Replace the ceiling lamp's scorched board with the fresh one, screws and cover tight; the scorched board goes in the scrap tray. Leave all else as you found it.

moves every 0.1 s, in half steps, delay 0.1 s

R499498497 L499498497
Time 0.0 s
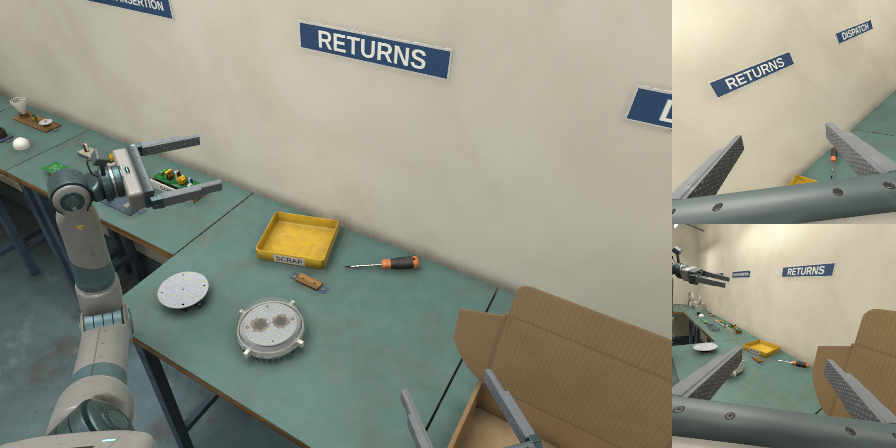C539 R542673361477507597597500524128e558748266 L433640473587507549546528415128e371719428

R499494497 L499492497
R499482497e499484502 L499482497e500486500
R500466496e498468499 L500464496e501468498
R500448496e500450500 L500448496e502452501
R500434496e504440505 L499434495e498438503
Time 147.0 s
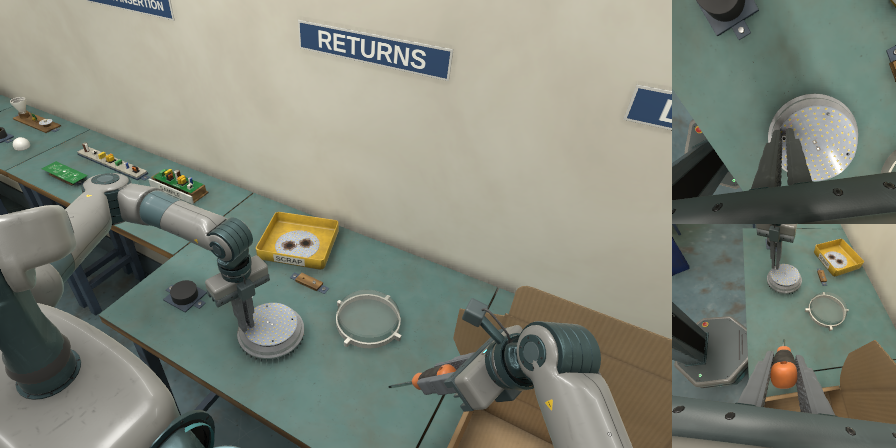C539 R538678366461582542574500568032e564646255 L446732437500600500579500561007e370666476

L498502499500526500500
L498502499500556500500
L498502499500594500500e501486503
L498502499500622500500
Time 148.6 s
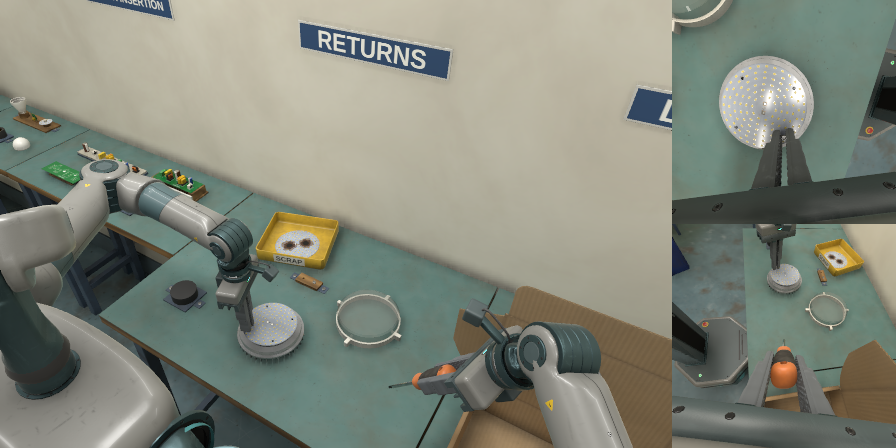C539 R538678366461582542574500568032e564646255 L447732437500600500468500405007e371658477

L497502498500650500500
L496502500500650500500e502486501
L496502500500650500500
L496502500502652501500
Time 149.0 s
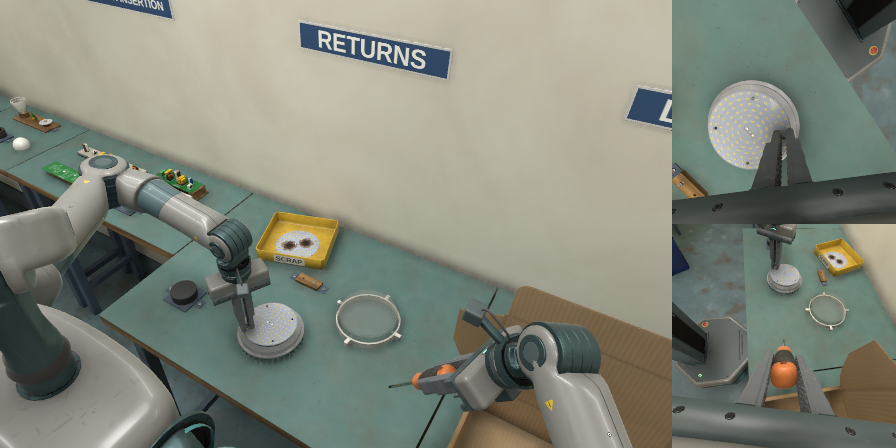C539 R538678366461582542574500568032e564646256 L446732437500600500408500462007e372655477

L496502500502652501500e503482502
Re502494501 L497502501500652500500
L497502501500650500500
L497502501500650500500
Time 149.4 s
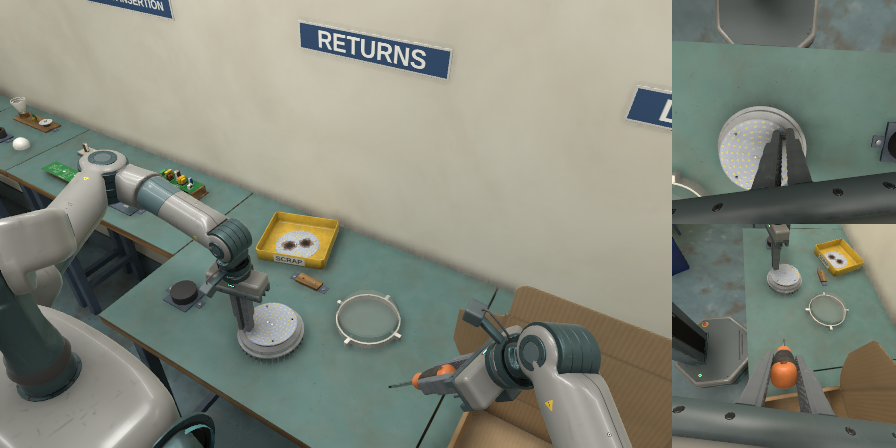C539 R538678366461582542574500568032e564647256 L446732437500600500411500545007e372652477

L497502501501650498500
L497502501501646498500
L497502501501630498500
L497502501502604501500e506488501
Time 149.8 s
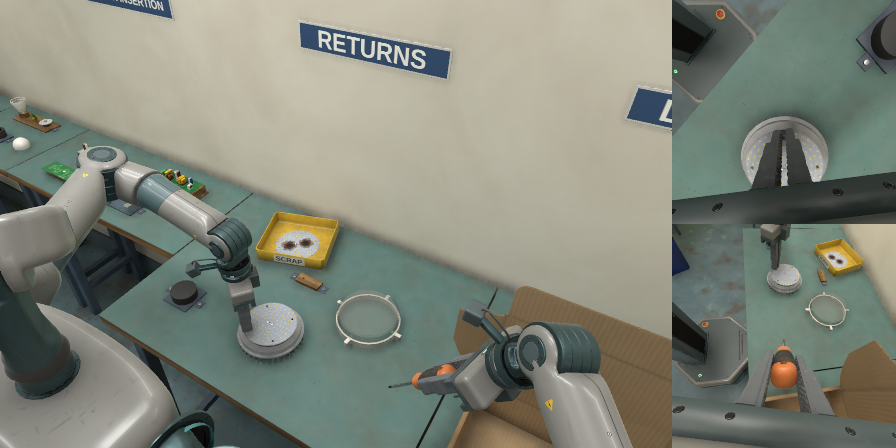C539 R538678366461582542574500568032e564646255 L446732437500600500475501597007e372650477

L497502501502568501500
hold
hold
hold
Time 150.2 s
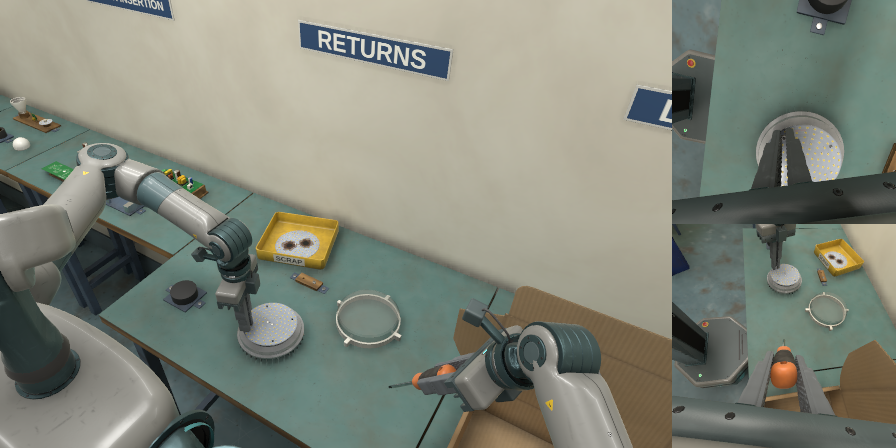C539 R538678365461582542574500568032e564646255 L446732437500600500521500598007e373648477

hold
hold
L498498499
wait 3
L498498499500500500511
